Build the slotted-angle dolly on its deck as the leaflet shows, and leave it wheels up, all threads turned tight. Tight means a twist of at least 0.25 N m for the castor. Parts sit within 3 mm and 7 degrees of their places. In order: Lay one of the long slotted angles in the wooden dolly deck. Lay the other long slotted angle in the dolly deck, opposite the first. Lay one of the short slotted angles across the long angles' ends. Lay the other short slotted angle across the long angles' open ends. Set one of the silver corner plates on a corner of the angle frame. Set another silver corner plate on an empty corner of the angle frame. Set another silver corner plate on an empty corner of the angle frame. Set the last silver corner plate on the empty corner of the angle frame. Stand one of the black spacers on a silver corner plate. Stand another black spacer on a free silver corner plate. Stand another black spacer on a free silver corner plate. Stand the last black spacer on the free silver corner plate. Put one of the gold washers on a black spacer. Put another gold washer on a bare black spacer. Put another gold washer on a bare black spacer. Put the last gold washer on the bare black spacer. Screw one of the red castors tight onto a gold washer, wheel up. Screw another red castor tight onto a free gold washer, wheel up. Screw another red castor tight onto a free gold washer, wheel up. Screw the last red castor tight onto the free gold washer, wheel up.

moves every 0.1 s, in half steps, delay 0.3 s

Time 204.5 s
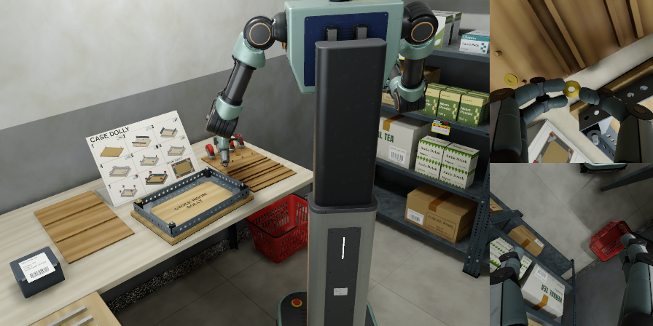C527 R645667687500600500400500501126t500425646i512574647m488574647e643628610 L468707654500600500504500400014t500518630i512485631m488488631e472627577

L498488476m500502499
L499496492500502500500t500497498
hold
L502498498
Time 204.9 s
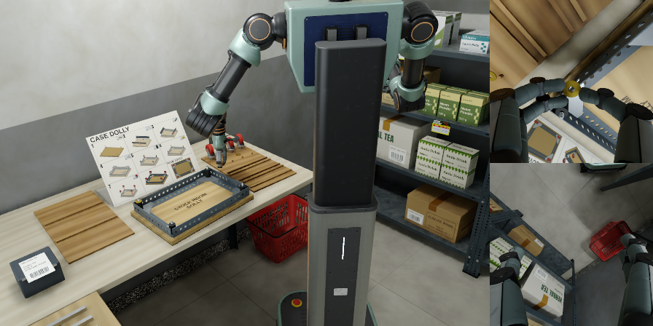C527 R645667687500600500400500501126t500425646i512574647m488574647e643628610 L465700640500600500491500400014t500518630i512485631m488488631e460618564

hold
B494504500
B485511501
B474518501
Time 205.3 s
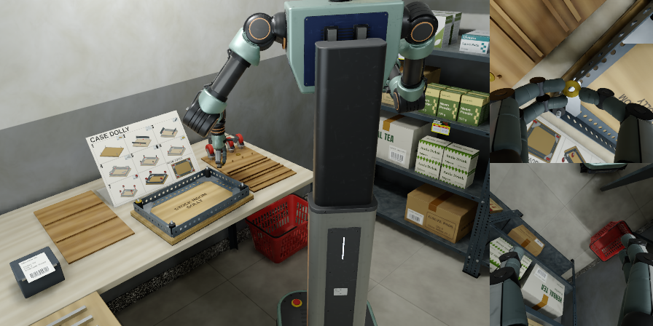C527 R645667687500600500400500501126t500425646i512574647m488574647e643628610 L465699639500600500490500401014t500518630i512485631m488488631e459617563

B464525502
B456531502
B450536503
B447537503
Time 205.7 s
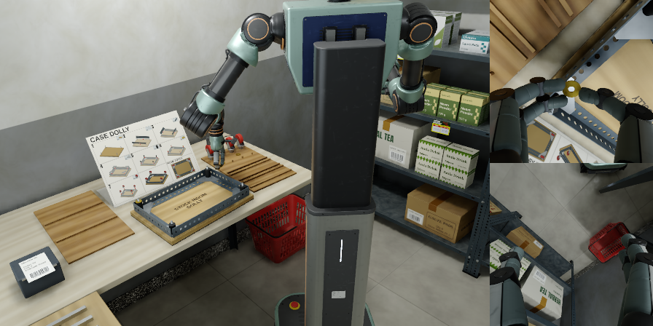C527 R642668683500600499400500501126t500425646i512574647m488574647e639628604 L462699634500600499490499401014t500518630i512485631m488488631e455617557

B447537503
B449536502
B453533502
B460528502
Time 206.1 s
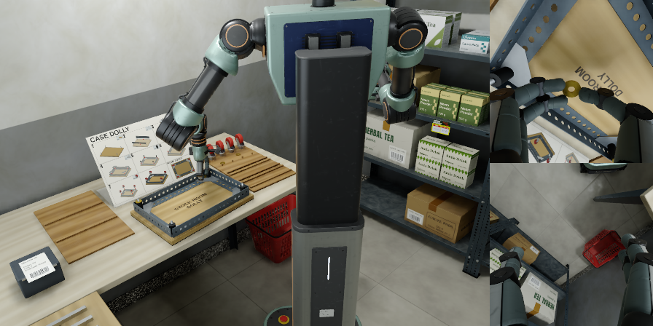C527 R625667661500600500400500500126t500425646i512574647m488574647e624628584 L445699612500600500491500400014t500518630i512485631m488488631e440617536

B468522502
B477516502
B489508501
L505498503
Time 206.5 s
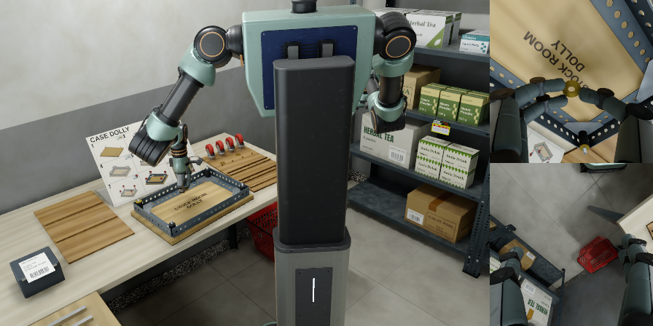C527 R610667642500600500400500500126t500425646i512574647m488574647e609627565 L430699591500600500491500400014t500518630i512485631m488488631e427617516

hold
hold
hold
hold
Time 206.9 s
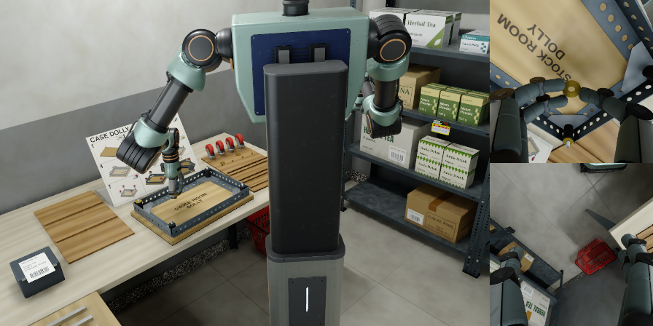C527 R605667636500600500400500499126t500425646i512574647m488574647e605627559 L426699584500600500492500400014t500518630i512485631m488488631e422617509

hold
hold
hold
hold
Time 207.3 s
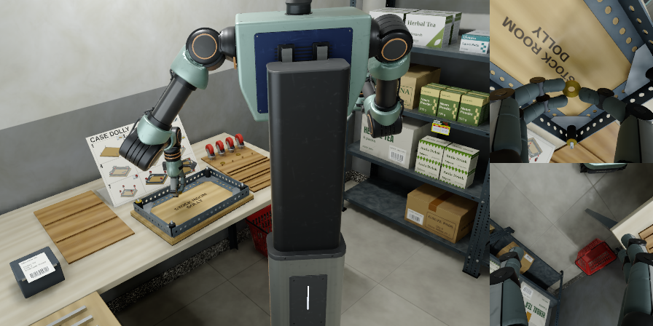C527 R606668637500600500400500499126t500425646i512574647m488574647e605628560 L427699586500600500492500400014t500518630i512485631m488488631e422617509

hold
L495498464500510500500
L489498427500520500500
L481498398500526500500
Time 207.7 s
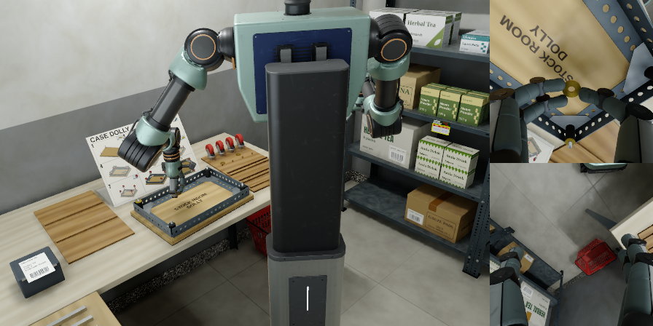C527 R606667637500600500400500499126t500425646i512574647m488574647e605628560 L426699585500600500492500400014t500518630i512485631m488488631e422617509

L481498386502530500500
L481498386500532500500
L483500399500528500500
L489504427500520498500
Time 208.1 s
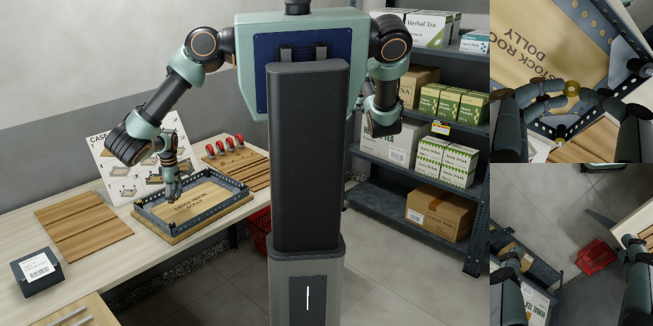C527 R606667637500600500400500499126t500425646i512574647m488574647e605628559 L423699570500600500477500403014t500517630i512485631m488488631e410601499

L494508454500512498500
L498506478498506500500
L500502490
hold
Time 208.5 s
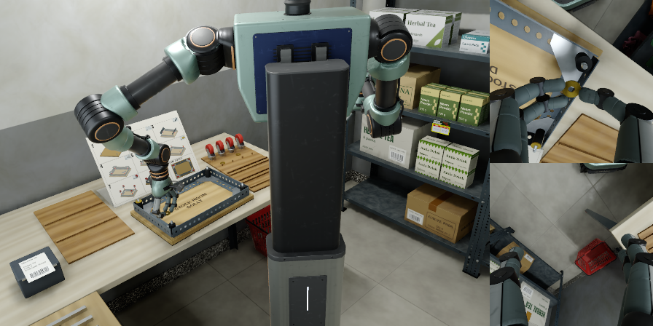C527 R606667637500600500400500499126t500425646i512574647m488574647e605627560 L420700552500600500460500408014t500518630i512485631m488488631e403586497

hold
hold
hold
hold
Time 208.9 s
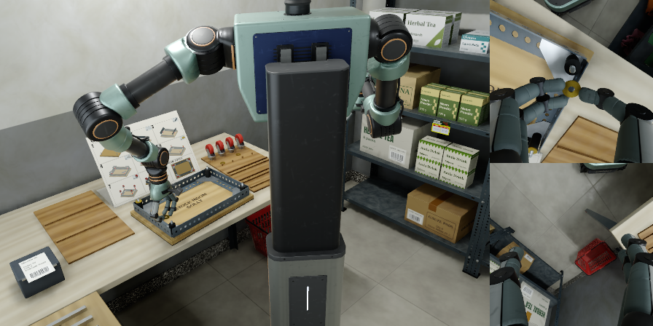C527 R606667637500600500400500499126t500425646i512574647m488574647e605628560 L420701550500600500458500409014t500518630i512485631m488488631e403586496

L500498498
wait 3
L513502492502500500500
L524504487
L526502487
L521500490
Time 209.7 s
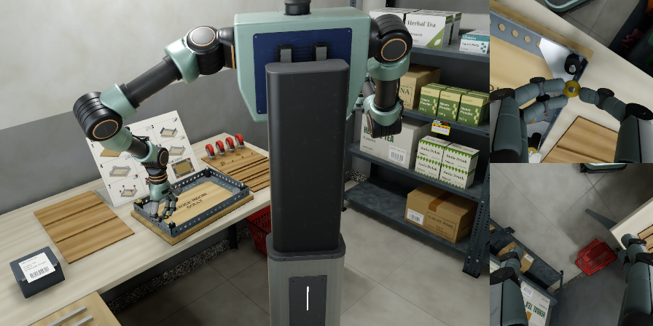C527 R606667637500600500400500499126t500425646i512574647m488574647e605628560 L420701550500600500458500409014t500517630i512485631m488488631e404587495

L511504494
L506506497
hold
hold
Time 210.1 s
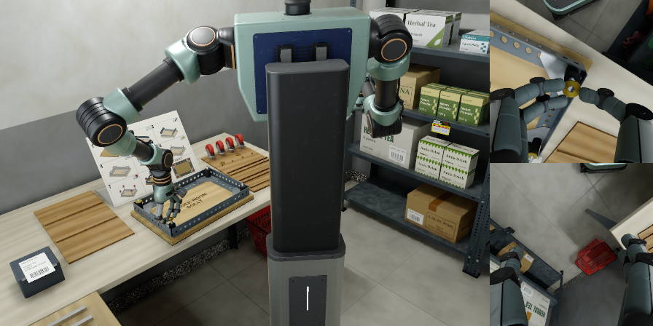C527 R606667637500600500400500499126t500425646i512574647m488574647e605628560 L424702548500600500459500409014t500517630i512485631m488488631e406589492

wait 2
L500500498
L500504498
L502508498
L502508500
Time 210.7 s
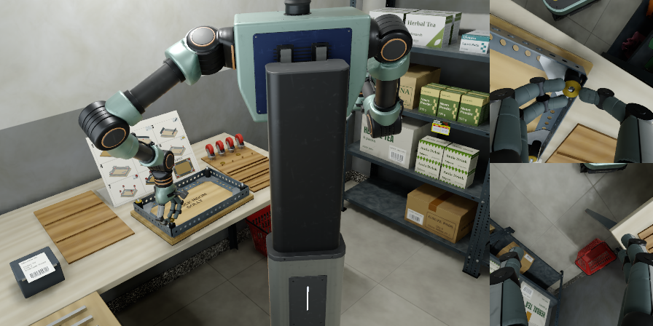C527 R606667637500600500400500499126t500425646i512574647m488574647e605628560 L425703548500600500459500409014t500517630i512485631m488488631e408591491

L502510500t500498499
L502510498
L502510498t500497499m500502499
L500506500
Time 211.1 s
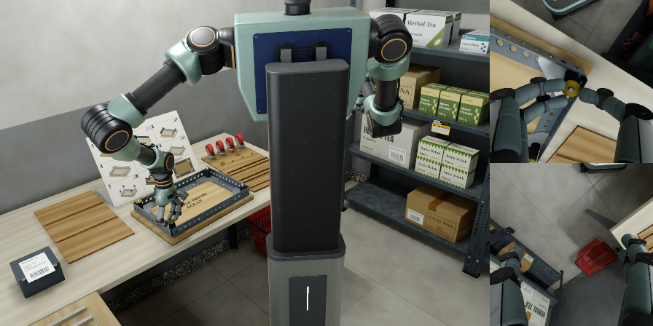C527 R606667637500600500400500499126t500425646i512574647m488574647e605628560 L425705548500600500459500409013t500517629i512485631m488489631e410593490

hold
L502500498
L502498498
hold
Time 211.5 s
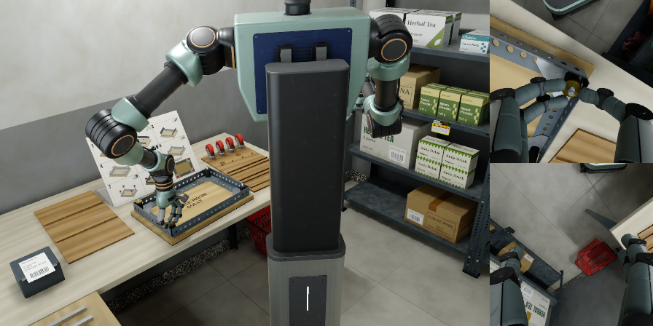C527 R606667637500600500400500499126t500425646i512574647m488574647e605628560 L425707548500600500459500409013t500517630i512485631m488489631e412596489

hold
hold
hold
hold
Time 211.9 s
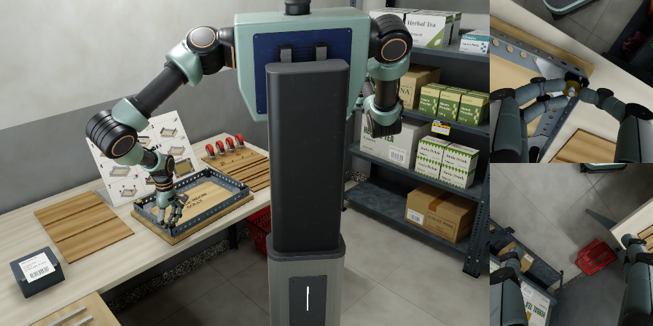C527 R606667637500600500400500499126t500425646i512574647m488574647e605628560 L425707548500600500459500409013t500517630i512485631m488489631e412596489

Lt500498499i500502500
Lt500499500i500501500m500501500
Lt500501500i500499500m500499500
L500498498t500503500i500497500m500497500
Lt500504500i500496500m500496500
Lt500507500i500493500m500490500
Lt500506500i500493500m500489500
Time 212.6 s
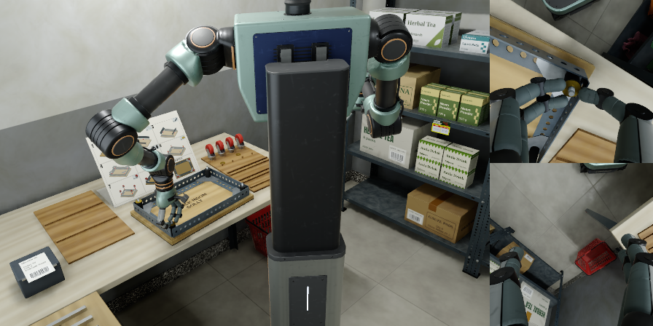C527 R606667637500600500400500499126t500425646i512574647m488574647e605628560 L425707548500600500459500409014t500518630i512485631m488488631e412596489

hold
hold
hold
hold
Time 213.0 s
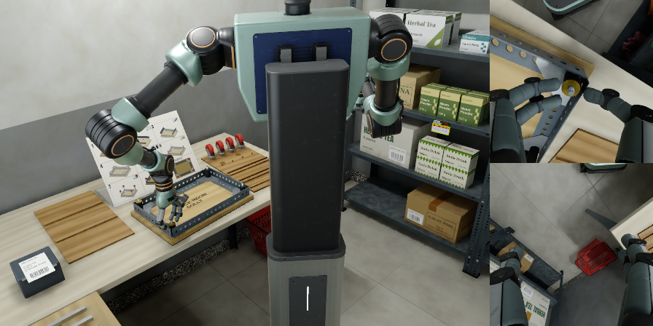C527 R606667637500600500400500499126t500425646i512574647m488574647e605628560 L424707548500600500459500409028t500524630i512478631m488479631e412596489

hold
L502492500
L500470502
L501450514500498500500
L501456551500494500500
L503474585500490500500
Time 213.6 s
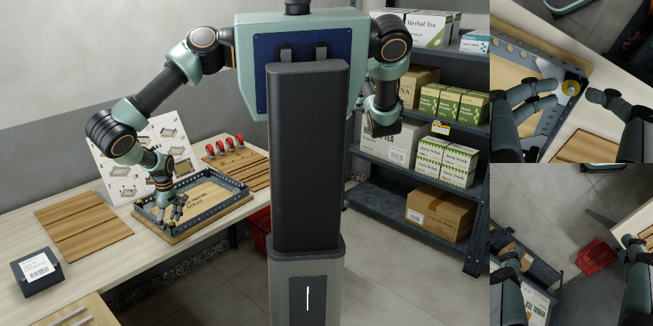C527 R606667637500600500400500499126t500425646i512574647m488574647e605628560 L425706548500600500459500409032t500525630i512476631m488476631e412595489

L504486597500488500500
L502490589500490500500
L503494571500492500500
L502496544500494500500
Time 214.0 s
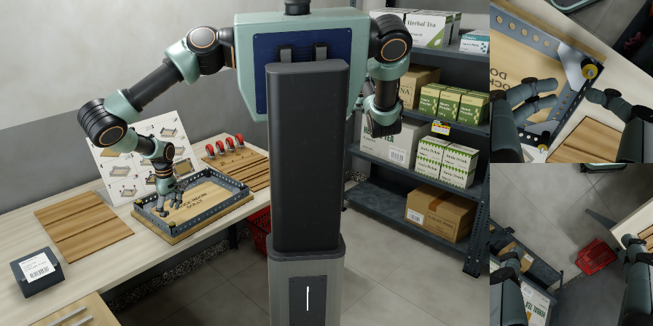C527 R606667637500600500400500499126t500425646i512574647m488574647e605627560 L424698558500600500462500407032t500525630i512476631m488476631e406593496

L502496520
hold
hold
L502498498
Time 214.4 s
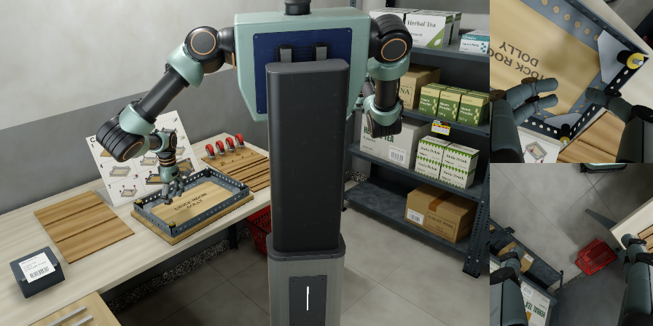C527 R606667637500600500400500499126t500425646i512574647m488574647e605628559 L425697574501600500469500405032t500525630i512476631m488476631e413606502

B504501496
B514503486
B528505472
B541507459
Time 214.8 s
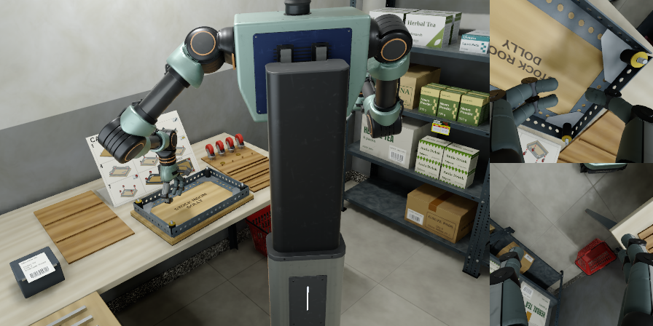C527 R606667637500600500400500499126t500425646i512574647m488574647e605628559 L425697574500600500469500405032t500525630i512476631m488476631e413606502

B551508449
B557509443
B560509440
B560509439
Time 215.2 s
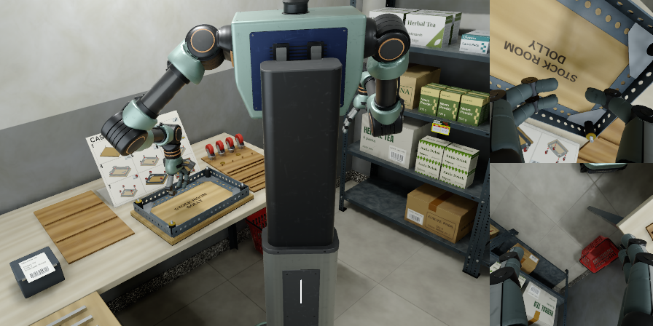C527 R613666639500600501400500507126t500425646i512574647m488574647e606627564 L428697591500600501462501408032t500525630i512476631m488476631e411606522

B553508446
B546507453
L501496492 B534505465
L499496492502500500500 B521503478
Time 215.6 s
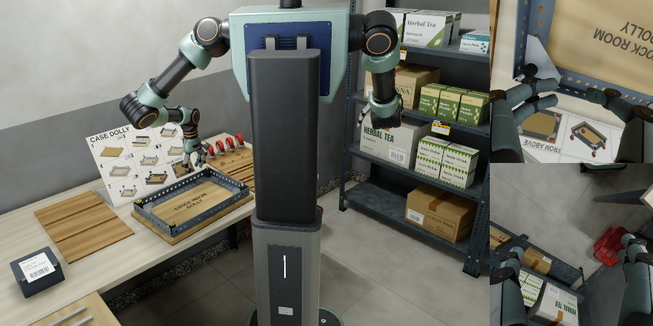C527 R632668651500600499403500524126t500425646i512574647m488574647e612627575 L441698634500600499446500416032t500525630i512476631m488476631e412606566

L499496492
hold
hold
hold
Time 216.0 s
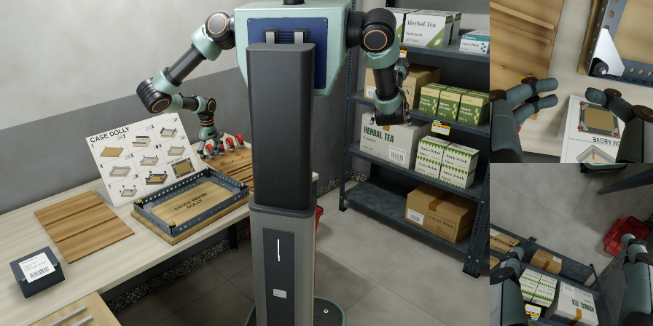C527 R645668654500600499406500534126t500425646i512574647m488574647e617628581 L453697659500600499437500422032t500525630i512476631m488476631e417606594

hold
hold
hold
hold
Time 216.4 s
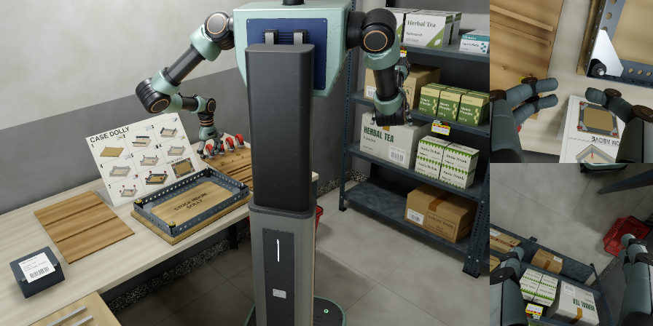C527 R644667652500600500406500534126t500425646i512574647m488574647e617628581 L453697657501600501437501422032t500525630i512476631m488476631e417606594

hold
hold
L508512523500496500500
L518528552500492500500
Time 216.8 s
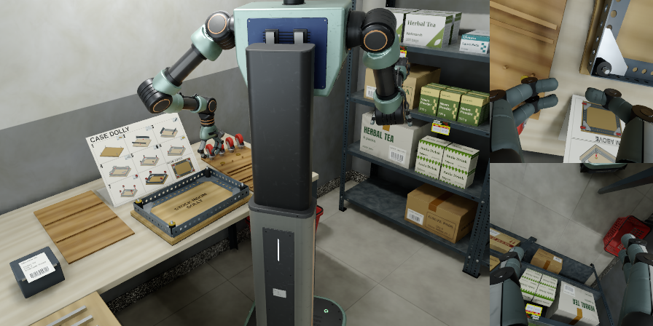C527 R645667654500600500406500534126t500425646i512574647m488574647e617628581 L453697658500600500437500422032t500525630i512476631m488476631e417606595

L526540575500490500500
L530546584500488502500
L529546580500488502500
L525540569502490502500
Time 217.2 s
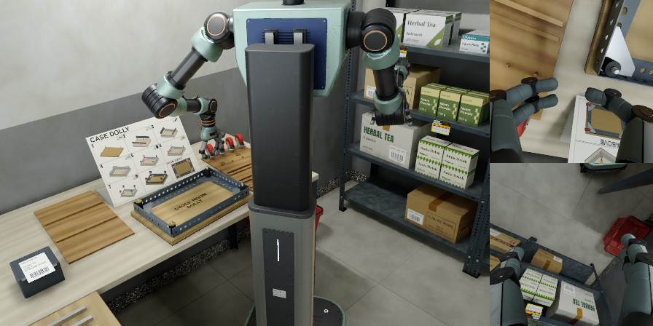C527 R645667653500600500406500534126t500425646i512574647m488574647e617628581 L455700663501600500440500420032t500525630i512476631m488476631e423613596

L516534544502494500500
L508528523502496500500
L501516506
hold
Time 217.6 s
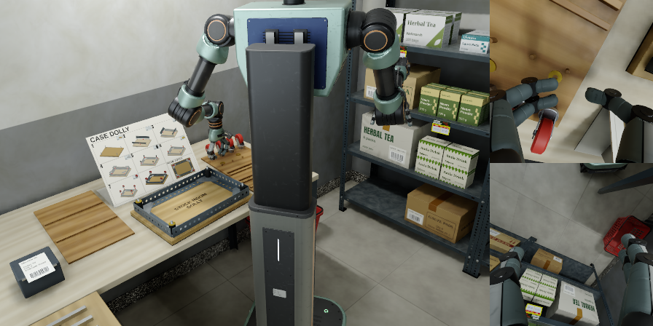C527 R645667654500600500406500534126t500425646i512574647m488574647e617628581 L461711681500600500447500415032t500525630i512476631m488476631e444627609

hold
hold
L506514501
L511530502
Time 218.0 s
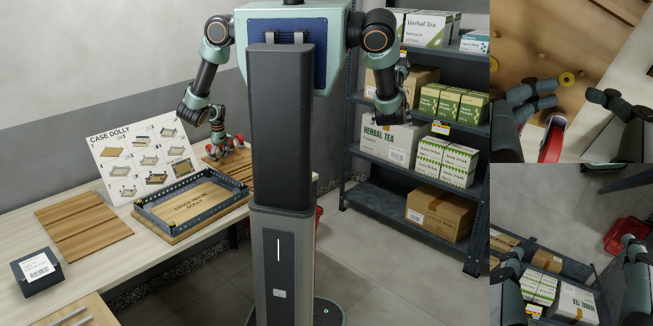C527 R645667653500600500406500534126t500425646i512574647m488574647e617628581 L461714683500600500448500415032t500525630i512476631m488476631e446627610

L508532501
L502524500500500502500
L499512496
L500502498500500500500
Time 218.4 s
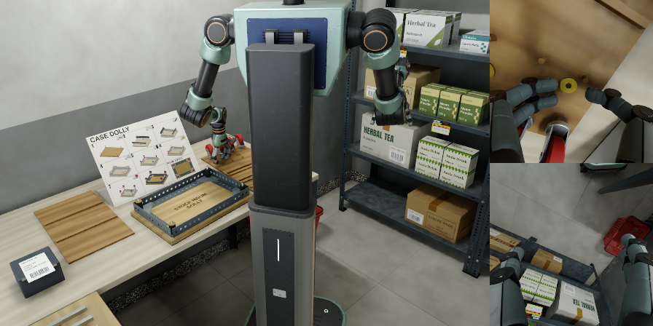C527 R645667653500600500406500534126t500425646i512574647m488574647e617628581 L463719684500600500448500415032t500525630i512476631m488476631e450629611

hold
Li500499500
Lt500494500i500504500m500504500
Lt500493500i500505500m500505500
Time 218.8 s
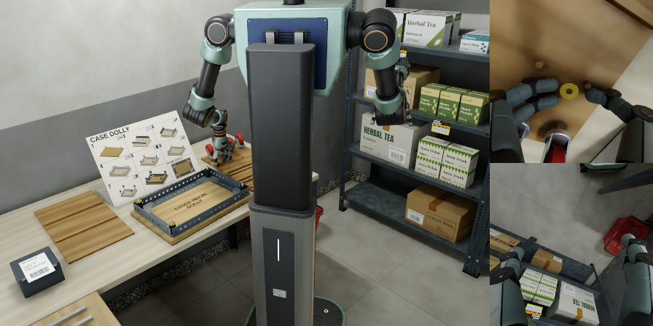C527 R645667653500600500406500534126t500425646i512574647m488574647e617628581 L463721684500600500448500415032t500525630i512477631m488476631e451629612

Lt500495500
Lt500497500i500505500m500505500
Li500505500m500505500
Lt500498500i500505500m500505500
Lt500497500i500505500m500505500
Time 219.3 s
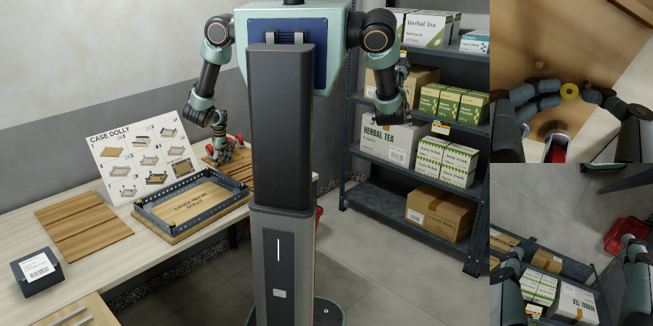C527 R645667653500600500406500534126t500425646i512574647m488574647e617628581 L463721684500600500448500415023t500520629i512480630m488480630e451629612

Lt500497500i500505500m500505500
Lt500496500i500505500m500505500
Lt500500499i500500499m500501500
Lt500498498i500501499m500501499
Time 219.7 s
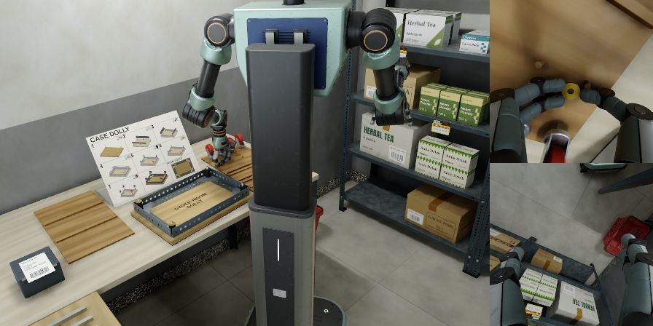C527 R645667653500600500406500534126t500425646i512574647m488574647e617628581 L463721683500600500448500415016t500518629i512486630m488485630e451629612

Lt500497497m500502498
L497496496t500496498i500503499m500503499
R500498498 L494480487500502500500
L487460472500506500500t500496499
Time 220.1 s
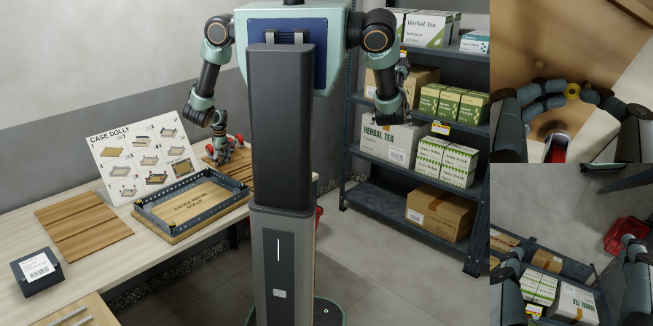C527 R645667653500600500406500534126t500425646i512574647m488574647e617628581 L463721684500600500448500415014t500518629i512487630m488487630e451629612

L471452444500512500500
L461450420500516500500
L454450405500520500500
L452450403500522500500
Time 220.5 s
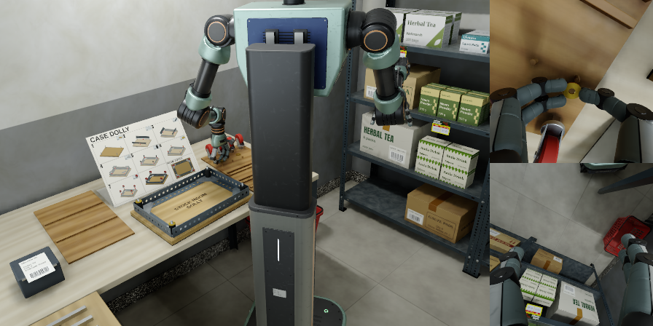C527 R645667654500600500406500534126t500425646i512574647m488574647e617628581 L460714678500600500444500417014t500518630i512487631m488487631e443627605

L455452409500520500500
L463458419500518498500
L475476444498512498500
L486492466498508500500
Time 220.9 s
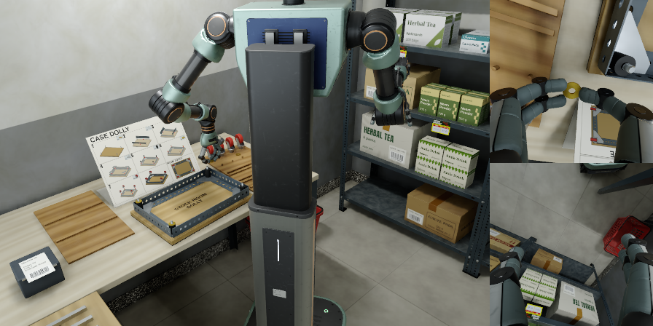C527 R645667653500600500406500534126t500425646i512574647m488574647e617628581 L450704658499600501432500426014t500518630i512487631m488487631e421610593

L493498483
hold
hold
hold
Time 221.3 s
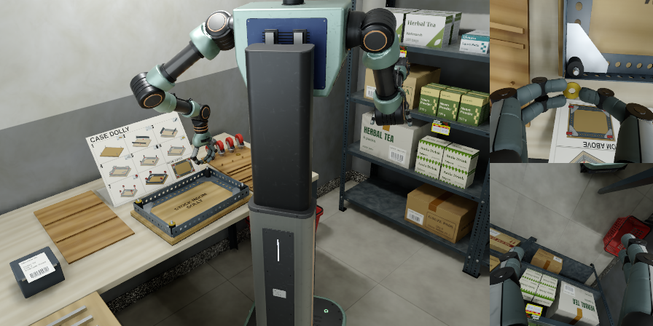C527 R645667654500600500406500534126t500425646i512574647m488574647e617627582 L446701650499600500427500431014t500518630i512487631m488487631e413599592

L508500488
L517502481
L518502478
L511502484
L506502489500500498500
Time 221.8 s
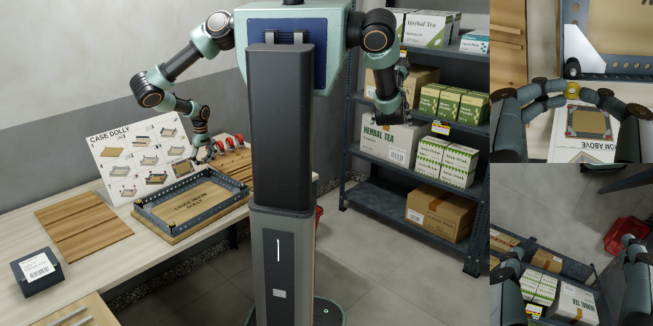C527 R645667653500600500406500534126t500425646i512574647m488574647e617628582 L446701649499600500427500431014t500518630i512487631m488487631e413600591

L503504495
L500502498
hold
hold
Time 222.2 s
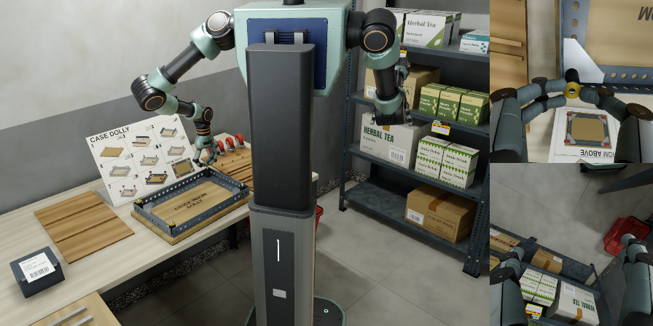C527 R645667653500600500406500534126t500425646i512574647m488574647e617628582 L449702646500600500427500431014t500518630i512487631m488487631e414601588

hold
L500500498
hold
L500504498
L500508498
